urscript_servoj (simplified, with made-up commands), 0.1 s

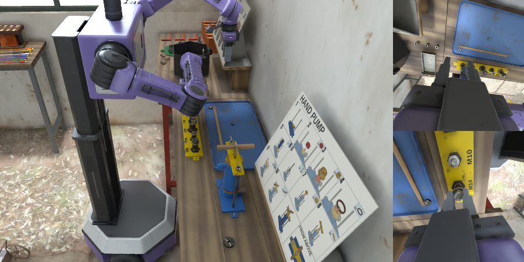R joints 65 1 86 95 -81 -107 -150, 327 113 64, 0 0 -100, -99 -15 1, 21. L joints 115 48 70 106 -43 -101 91, 486 187 270, 0 0 -100, 9 -100 0, 36. Torso joints 808. Base. Camera 339 -1198 931, 1 79 -62, 100 0 2
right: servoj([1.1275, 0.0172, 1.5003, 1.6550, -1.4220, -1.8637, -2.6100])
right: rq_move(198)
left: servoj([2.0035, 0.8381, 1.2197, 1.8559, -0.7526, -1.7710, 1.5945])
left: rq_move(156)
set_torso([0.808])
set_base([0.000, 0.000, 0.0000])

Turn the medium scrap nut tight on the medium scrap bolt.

right: servoj([1.1293, 0.0174, 1.4986, 1.6551, -1.4210, -1.8607, -2.5534])
right: rq_move(255)
left: servoj([2.0037, 0.8381, 1.2195, 1.8568, -0.7528, -1.7708, 1.5952])
set_base([0.000, 0.000, 0.0002])
